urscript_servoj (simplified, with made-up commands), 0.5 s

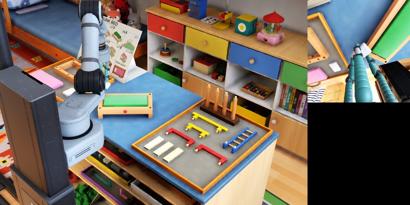R joints -23 -23 37 101 -13 50 5, 475 334 99, 0 1 -100, 44 -90 -1, 49. Torso joints 735. Base. Camera -578 -1011 1106, 61 57 -55, 69 -73 1
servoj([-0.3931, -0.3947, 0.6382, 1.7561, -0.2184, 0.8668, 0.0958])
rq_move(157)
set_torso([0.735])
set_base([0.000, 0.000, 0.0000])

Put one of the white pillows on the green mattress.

servoj([-0.3983, -0.3288, 0.5319, 1.9697, -0.1898, 0.7465, 0.6695])
rq_move(176)
